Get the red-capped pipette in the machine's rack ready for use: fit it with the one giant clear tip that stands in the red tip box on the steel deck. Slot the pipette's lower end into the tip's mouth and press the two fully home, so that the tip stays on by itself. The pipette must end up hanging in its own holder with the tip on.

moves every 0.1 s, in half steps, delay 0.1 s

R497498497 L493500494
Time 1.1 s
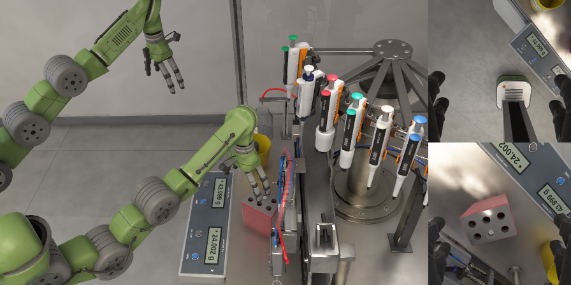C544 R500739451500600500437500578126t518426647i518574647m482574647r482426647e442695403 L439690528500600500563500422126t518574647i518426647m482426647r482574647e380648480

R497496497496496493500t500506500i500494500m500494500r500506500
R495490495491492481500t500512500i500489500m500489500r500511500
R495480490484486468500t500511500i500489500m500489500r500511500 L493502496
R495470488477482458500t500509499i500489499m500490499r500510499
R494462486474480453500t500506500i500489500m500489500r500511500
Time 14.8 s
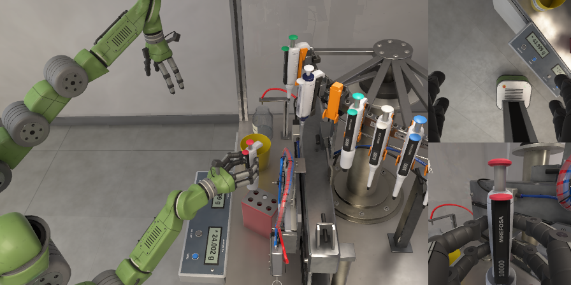C544 R509724457580502561561499420020t518483646i518519646m482518646r482483645e405753373 L439690528500600500563500422126t518574647i518426647m482426647r482574647e380649481

R529510494
R512512495
R503512497
R501512498
R498514499
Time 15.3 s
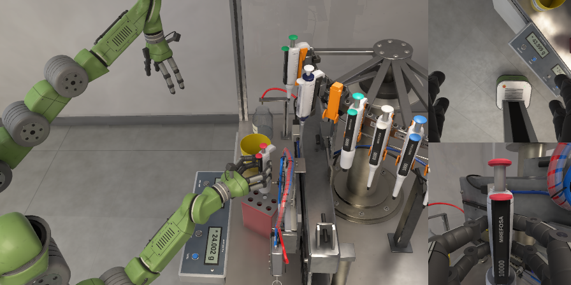C544 R515727456580502561561499420020t518483646i518519646m482518646r482483645e407753374 L438690528500600500563500422126t518574647i518426647m482426647r482574647e380648481

R498516499
R496516499
R496518499
R496522499
R499532498
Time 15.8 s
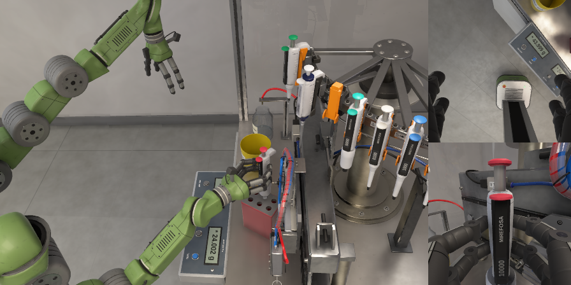C544 R514730456580501560560499420020t519483646i518519646m482518646r482483645e406754373 L438690528500600500563500422126t518574647i518426647m482426647r482574647e380648481

R501542498
R500546500
R500542500
hold
hold
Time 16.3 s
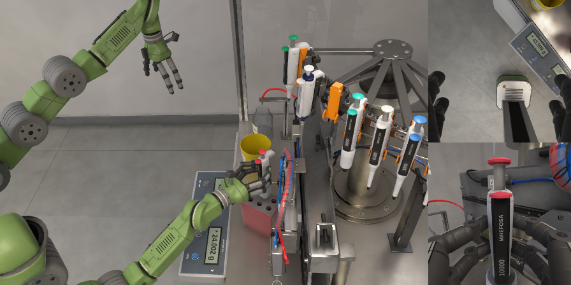C544 R514732456580499561560498420020t519483646i518519646m482518646r482483645e406755373 L438690527500600500563500422126t518574647i518426647m482426647r482574647e381649481

hold
R502520499498500506500
R502496499
R501472498
R498444499i500465481r500533482
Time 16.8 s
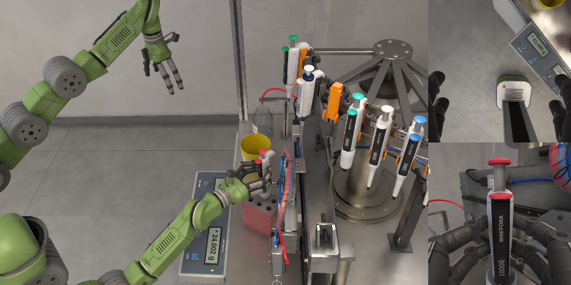C544 R515732456580501560560499420020t519483646i518519646m482518646r482483645e406754373 L438690528500600500563500422126t518574647i518426647m482426647r482574647e381649481

R496414499502500499500
R495396496
R495388496
R497386497
R498384499
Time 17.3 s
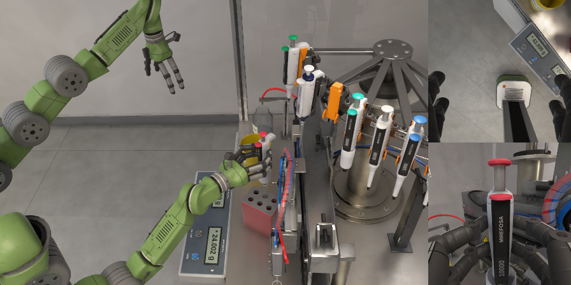C544 R514709456580500560560500420020t518483646i518519646m482518646r482483645e412746378 L438690528500600500563500422126t518574647i518426647m482426647r482574647e380648480

R499386498e541454532
R492386491
R484388483
R475390470
R474392461499500502500
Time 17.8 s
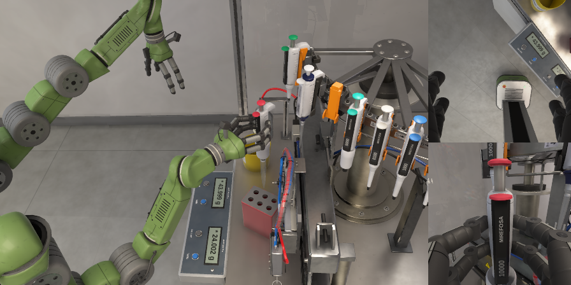C544 R513680454580501560561500420020t518483646i518519646m482518646r482483645e420734384 L439690528500600500563500422126t518574647i518426647m482426647r482574647e380648481

R482392455496498505500
R494392455496496507500
R507394454495494509500
R513394454493494510500
R515394454493494510500
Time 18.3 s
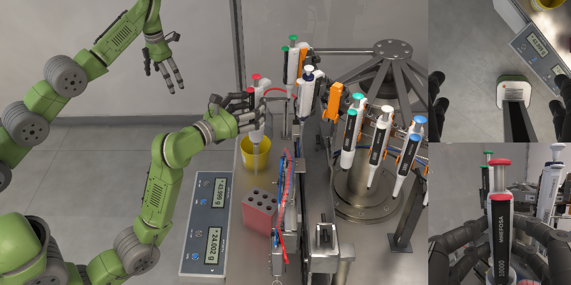C544 R511653443577507563563501422020t518483646i518519646m482518646r482483645e431712383 L438690528500600500563500422126t518574647i518426647m482426647r482574647e380648481

R513392454493494510500
R511392453493494510500
R511392453495494509500
R521396456495494509500
R534404460495496509500e536382475
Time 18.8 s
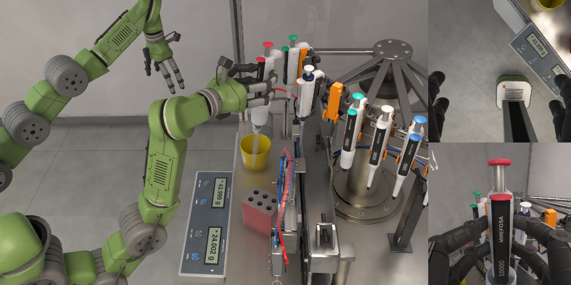C544 R516626432572519566567502426020t518483646i518519646m482518646r482483645e440680377 L439690528500600500563500422126t518574647i518426647m482426647r482574647e380648480

R555424468496496507500
R575446478
R591470488499500502500
R597490495500500500500
R588514498
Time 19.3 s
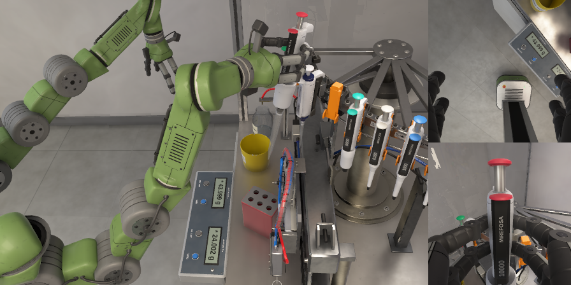C544 R534611426569526568569504428020t518483646i518519646m482518646r482483645e449657372 L439690528500600500563500422126t518574647i518426647m482426647r482574647e380648480

R569536499
R542560499
R521576498
R507580498
R499572498
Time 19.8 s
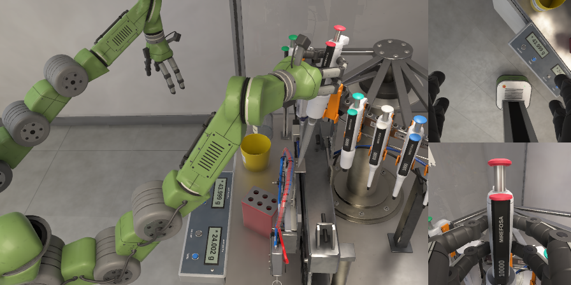C544 R548625425569525568569504428020t518483646i518519646m482518646r482483645e453669371 L439690528500600500563500422126t518574647i518426647m482426647r482574647e380648480

R494556498
R494538500
R494518500
hold
hold
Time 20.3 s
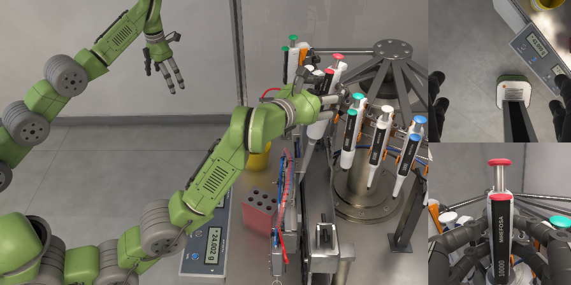C544 R548636425569524568569504428020t518483646i518519646m482518646r482483645e453678371 L439690528500600500563500422126t518574647i518426647m482426647r482574647e380648480

hold
hold
hold
R493498502
hold
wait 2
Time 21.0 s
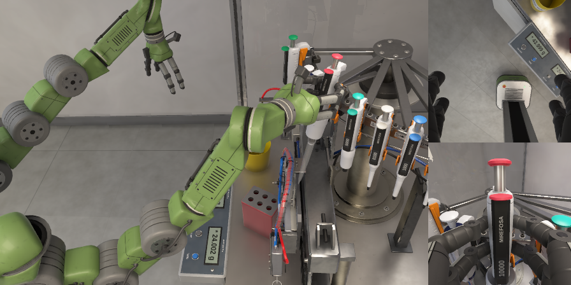C544 R548636425569524568569504428020t518483646i518519646m482518646r482483645e453678371 L439690528500600500563500422126t518574647i518426647m482426647r482574647e380648480

R496508501498500499500
R498518501496500501500
R499524502
R499524502
R498522501
R498516501
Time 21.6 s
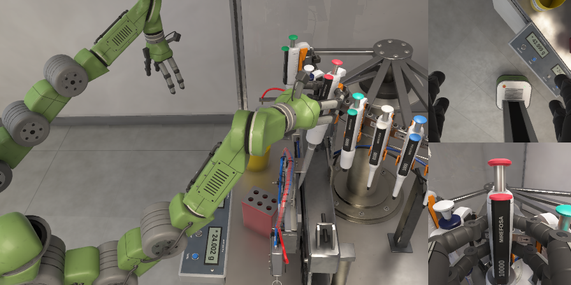C544 R548642425569526567569503428020t518483646i518519646m482518646r482483645e453682371 L439690528500600500563500422126t518574647i518426647m482426647r482574647e380648480

R496510501
R496508501
R496508501
R494508498
R494510498
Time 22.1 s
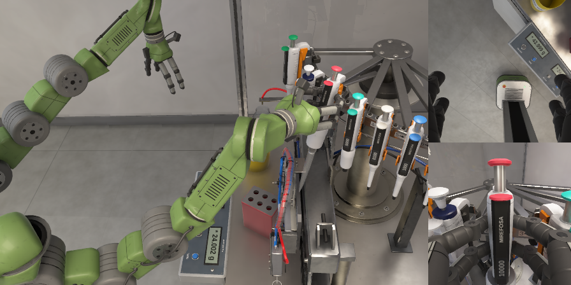C544 R548645426569526567569503428020t519483646i518519646m482518646r482483645e452685371 L439690528500600500563500422126t518574647i518426647m482426647r482574647e380648480

R496510499
R496508499502500499500i499465482m499466481r499533482
R494506498
R496502499502500499500
R496500501
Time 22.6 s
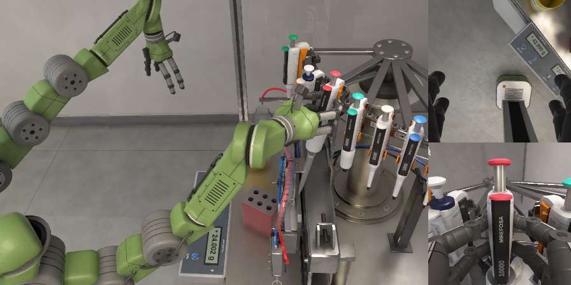C544 R548648425570525568569503428020t519483646i518519646m482518646r482483645e452688371 L439690528500600500563500422126t518574647i518426647m482426647r482574647e380648480

hold
hold
Rt500518492i499473488m499473488r499526488
Rt500506498i500490497m500490497r500509497
Rt500499500i500501500m500501500r500499500
Rt500499500r500499500
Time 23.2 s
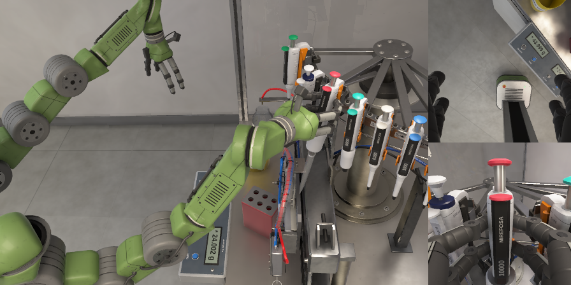C544 R548648425570524568569503428021t519483646i518520646m482519646r482483646e452688371 L439690528500600500563500422126t518574647i518426647m482426647r482574647e380648480

Rt500499500i500501500m500501500r500499500
Rt500498500i500501500m500501500r500499500
Rt500494500i500505500m500505500r500494500
Rt500488500i500511500m500511500r500488500
Rt500490500i500509500m500509500r500490500
Ri500505500
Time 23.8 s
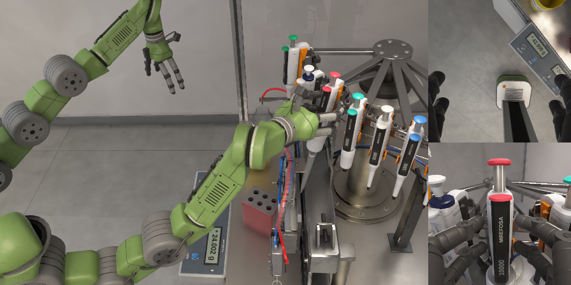C544 R548648425570524568569503428043t519471646i518530646m482529647r482472646e452688371 L439690528500600500563500422126t518574647i518426647m482426647r482574647e380648480

Rr500497500
hold
R493496496
R482492484
R465486469e498512487
R451478455
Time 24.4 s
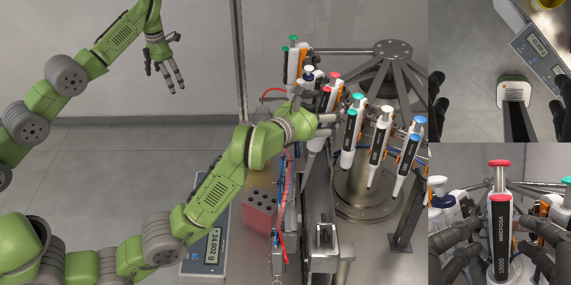C544 R546647423570524568569503428046t519469646i518531646m482531647r482469646e451690369 L439690528500600500563500422126t518574647i518426647m482426647r482574647e380648480

R441468444
R441460444
R446458449
R455464460
R466472472
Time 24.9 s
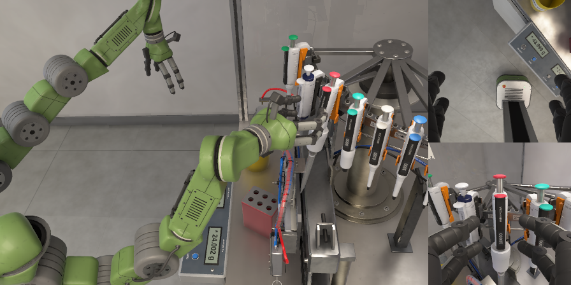C544 R533639410570524568569503428046t519469646i518531646m482531647r482469646e447688362 L439690527500600500563500422126t518574647i518426647m482426647r482574647e380648480

R482484484
hold
hold
hold
hold
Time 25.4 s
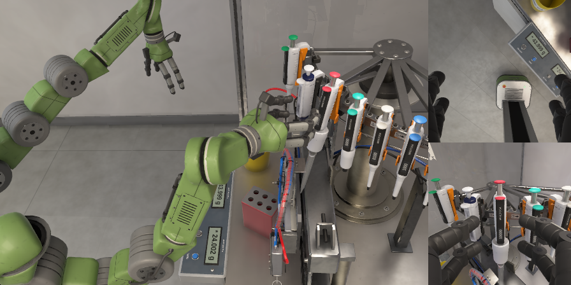C544 R530636407570524568569503428046t519469646i518531646m482531647r482469646e446687361 L439690528500600500563500422126t518574647i518426647m482426647r482574647e380648480

hold
hold
hold
R496498501
hold
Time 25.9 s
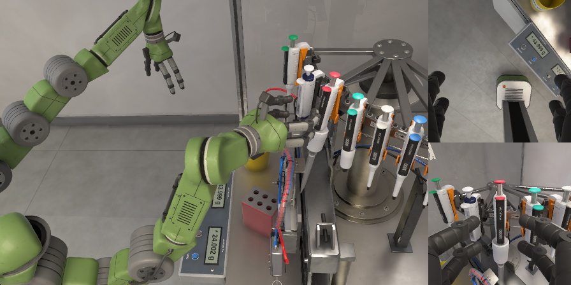C544 R530636407570524568569503428046t519469646i518531646m482531647r482469646e446687361 L439690528500600500563500422126t518574647i518426647m482426647r482574647e380648480

hold
hold
hold
hold
hold
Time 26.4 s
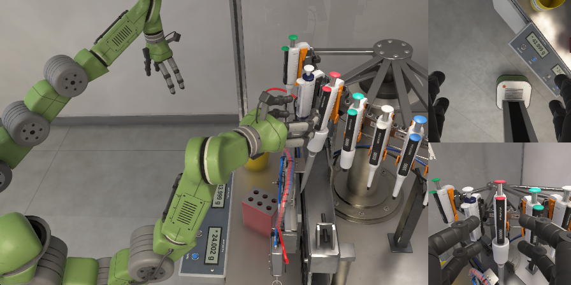C544 R530636407570524568569503428046t519469646i518531646m482531647r482469646e446687361 L439690528500600500563500422126t518574647i518426647m482426647r482574647e380648480

done
